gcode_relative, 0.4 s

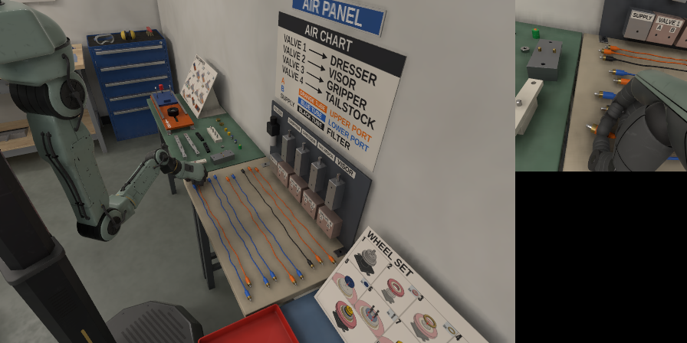R 536 138 5, 28 29 -92, 73 -68 1, 0, tips 22 45 129, 26 60 127, 8 53 84, -13 48 75. Base. Camera -123 -789 889, 61 52 -60, 65 -76 1

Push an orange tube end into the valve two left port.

G91 G1 X0.0 Y0.0 Z0.0 A0.0 B0.0 C0.0 S10.5
M100 (thumb) -0.1 -8.3 1.7
M100 (index) -1.8 14.8 0.9
M100 (middle) 0.1 0.0 4.5
M100 (ring) 0.0 0.0 4.7
